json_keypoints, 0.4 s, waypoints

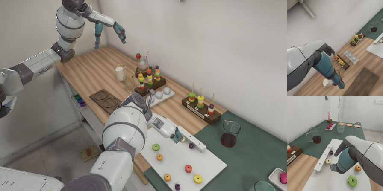R 839 -167 73, 45 15 -88, 32 -95 0, 20, tips 21 30 153, 23 86 155, 8 55 93. L 689 273 399, 0 0 -100, -100 0 0, 119, tips 22 14 152, 30 -130 154, 6 -130 154. Base. Camera 584 -700 756, 19 78 -60, 94 -32 -11
{"right": {"points": [784.8, -185.7, 179.0, 832.5, -148.4, 73.5, 845.2, -186.5, 73.4], "thumb": [21.4, 29.8, 153.4], "index": [22.7, 86.2, 154.7], "middle": [8.4, 54.5, 92.5]}, "left": {"points": [688.7, 273.3, 518.5, 619.2, 273.3, 398.5, 758.2, 273.3, 398.5], "thumb": [21.5, 13.7, 151.9], "index": [29.9, -129.6, 153.6], "middle": [5.8, -130.1, 154.5]}, "base": [0.0, 0.0, 0.000]}

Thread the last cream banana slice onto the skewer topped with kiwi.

{"right": {"points": [820.8, -184.7, 152.9, 867.1, -147.8, 46.6, 879.7, -185.9, 46.5], "thumb": [21.5, 29.9, 153.4], "index": [22.1, 86.5, 154.3], "middle": [8.0, 54.8, 92.3]}, "left": {"points": [689.0, 273.7, 518.1, 619.5, 273.7, 398.1, 758.5, 273.7, 398.1]}, "base": [0.1, 0.0, 0.000]}
